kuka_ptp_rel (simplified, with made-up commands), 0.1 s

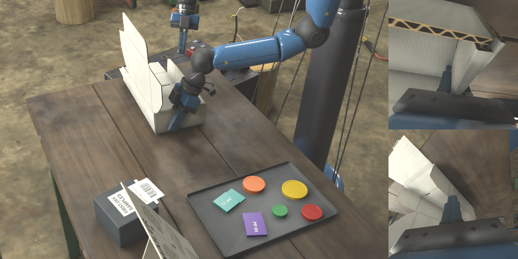R joints -3 -12 110 23 -84 -70, 409 -111 115, 21 40 -89, -95 31 -9, 0. L joints -9 0 82 -8 -57 18, 520 168 23, 43 4 -90, -10 99 0, 13. Torso joints 804. Base. Camera 826 1276 904, -25 -75 -62, -95 30 3

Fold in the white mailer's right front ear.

R: PTP_REL {A1 1.15, A2 -1.61, A3 0.71, A4 1.95, A5 1.31, A6 2.16}
L: PTP_REL {A1 1.48, A2 0.21, A3 -0.31, A4 1.94, A5 0.35, A6 -3.93}
L: GRIP(4.3)
